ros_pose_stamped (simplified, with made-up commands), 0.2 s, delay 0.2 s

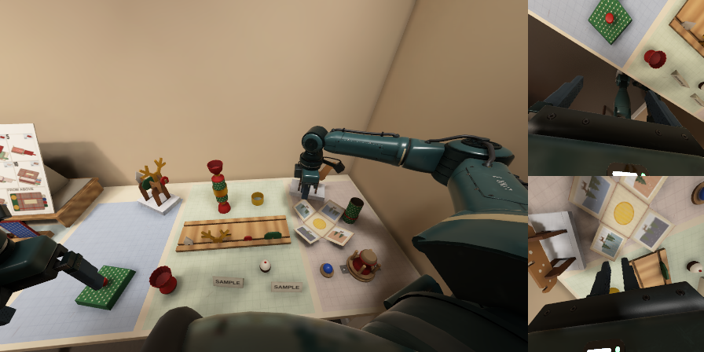R 460 -343 120, 0 0 -100, -87 50 0, 20. L 340 247 218, 0 0 -100, 0 -100 0, 110. Base. Head -24 39. Camera 108 -34 558, 71 -31 -63, -40 -92 0
right_pose: {position: {x: 0.4596, y: -0.3433, z: 0.1204}, orientation: {x: -0.500, y: 0.866, z: 0.000, w: 0.001}}
right_gripper: {position: 0.0204}
left_pose: {position: {x: 0.3398, y: 0.2474, z: 0.2184}, orientation: {x: 1.000, y: 0.000, z: 0.000, w: 0.000}}
left_gripper: {position: 0.1100}
base: {forward: 0.0000, left: 0.0000, turn_left: 0.000}
head: {pan: -0.411, tilt: 0.680}

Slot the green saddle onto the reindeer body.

right_pose: {position: {x: 0.4196, y: -0.2534, z: 0.0963}, orientation: {x: -0.551, y: 0.835, z: 0.002, w: -0.001}}
left_pose: {position: {x: 0.3399, y: 0.2475, z: 0.2183}, orientation: {x: 1.000, y: 0.000, z: 0.000, w: 0.000}}
base: {forward: -0.0001, left: 0.0000, turn_left: 0.000}
head: {pan: -0.410, tilt: 0.680}
